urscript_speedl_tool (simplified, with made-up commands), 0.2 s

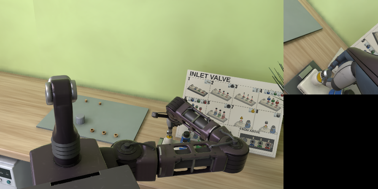R 153 782 1044, 0 100 0, 13 0 99, 8, tips 13 25 105, 13 54 105, 6 38 56, -8 35 50, -18 34 45. Base. Camera 877, 2 51 86, 100 -5 0

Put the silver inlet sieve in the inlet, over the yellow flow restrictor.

speedl(in_tool([0.005, -0.016, 0.029, 0.00, 0.00, 0.00]), a=5)
rq_move(255)
set_thumb([0.000, 0.000, 0.000])
set_index([0.000, 0.000, 0.000])
set_middle([0.000, 0.000, 0.000])
set_ring([0.000, 0.000, 0.000])
set_little([0.000, 0.000, 0.000])
set_base([0.000, 0.000, 0.00])
